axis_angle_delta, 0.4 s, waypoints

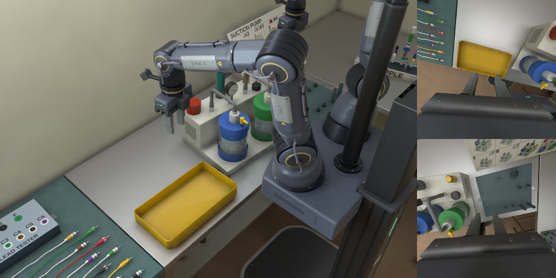R 399 -247 309, 0 0 -100, -14 -99 0, 27. L 350 377 324, -1 0 -100, 17 -99 0, 39. Base. Camera -383 999 1121, 52 -54 -66, -72 -70 0

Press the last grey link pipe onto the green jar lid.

right position: -3.3 -9.2 1.1; rotation: -0.22 0.35 -0.91 1.5
left position: 0.0 0.0 0.0; rotation: 0.94 -0.33 -0.02 0.1
base: 0.0 0.0 0.0
